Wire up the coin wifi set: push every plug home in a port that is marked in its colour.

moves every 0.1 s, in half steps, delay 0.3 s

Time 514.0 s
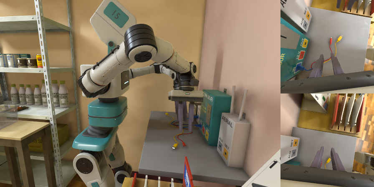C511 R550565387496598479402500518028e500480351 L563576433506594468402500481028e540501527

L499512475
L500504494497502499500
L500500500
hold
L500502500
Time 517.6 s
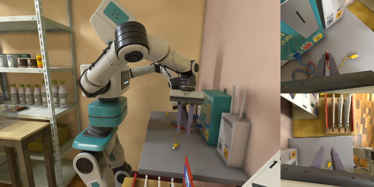C511 R547564381494598481405500532028e496480346 L572583432531593478442500419011e540497518

L552518507500478500500
L542512500500492500500
L522506497
hold
hold
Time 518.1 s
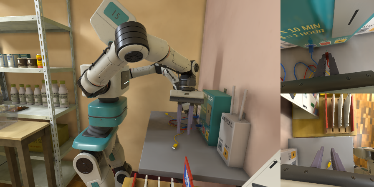C511 R547564381494598481405500532028e496480346 L584588440537593495485501401011e540499511

hold
L514498498499500498500
L527498494499500496500
L531500492499500496500
L534500494498500494500
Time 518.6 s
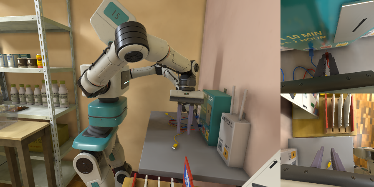C511 R547564381494598481405500532028e496480346 L587588440537593495486500401011e540501510

L540496494497500490500
L542496493497500490500
L542496493
hold
L526496496498500492500
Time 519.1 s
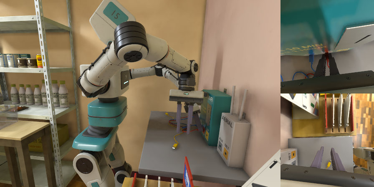C511 R547563381494598481405500532028e496480346 L593589439538592495486500401012e540503508

L518496497496500495500e499490503
L510496499497500499500
L504496499
L502498499499500498500
hold
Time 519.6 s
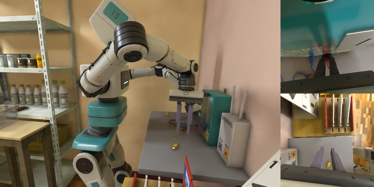C511 R547563381494598481405500532028e496480346 L593589439538592495486500401011e540503508

hold
L502498499500500500511
L502498499500500500516
hold
hold
hold
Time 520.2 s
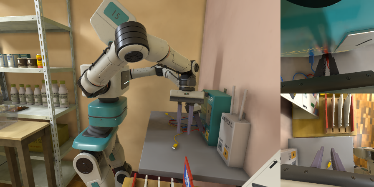C511 R547564381494598481405500532028e496480346 L593589439538592495486500401011e540503508

L499498498
L492484500
L479466507499498498500
L462452526500486500500
R499502503 L450450549500470500500
R502514518496506501500 L452468574500450500500e488454535
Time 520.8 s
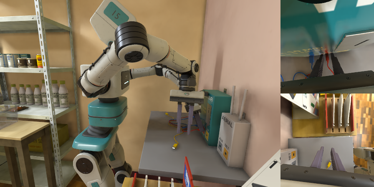C511 R547564381493598481405500532028e496480346 L593587439538592495486500401027e540502509

R502530539492514502500 L458492593501434502500e489466533
R504550566489522505500 L463504604499426503500e493478531
R506564586487526506500 L464506606501426502500e494486535
R505570595487528506500 L463506604501426502500e493490538
R503568591487528506500 L461506604501426502500e492492540
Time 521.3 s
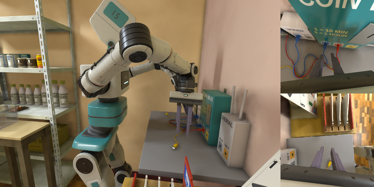C511 R547567385492597478407500537028e500481350 L581577454538592508521499402027e538491517

R503552570491522505500 L461502602501428502500e492494547
R502534546495514504500 L461504602501428502500e491496551
R500518521 L463504602501428502500e488498554
R502506506500502500500 L463504602501428502500
L463504597500430500500
